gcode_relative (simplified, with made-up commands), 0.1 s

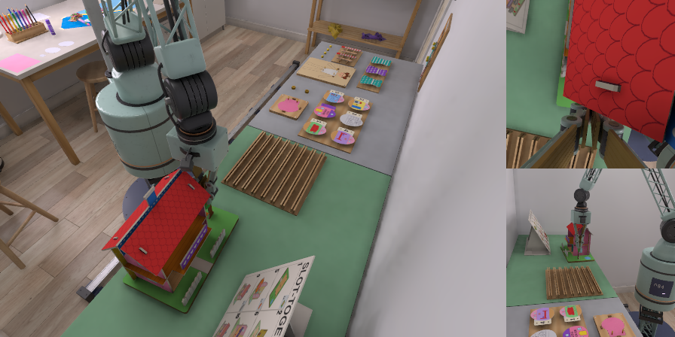R 34 -578 118, 0 0 -100, -58 81 0, 3. Base. Camera -133 -1080 790, 37 57 -73, 85 -52 2

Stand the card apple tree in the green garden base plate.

G91 G1 X0.3 Y0.2 Z-1.3 A0.0 B0.0 C0.0 S0.0
